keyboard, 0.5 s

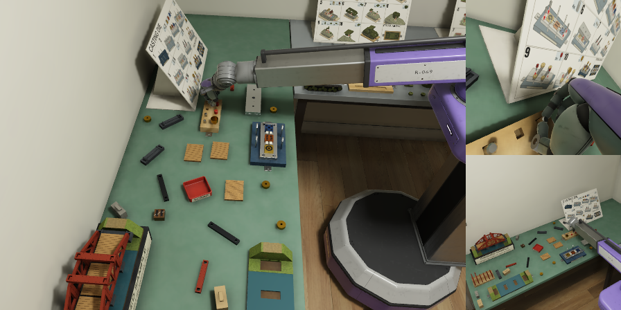R -72 950 1106, 0 100 -1, -51 1 86, 0, tips 18 36 103, 19 57 103, 6 34 83, -8 30 75, -18 31 66. Base. Camera 975, 1 75 66, 100 -2 0

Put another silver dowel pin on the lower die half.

> d21 r28 s11 q3 middle 0 0 -1 ring 0 0 -2 little 0 0 -2
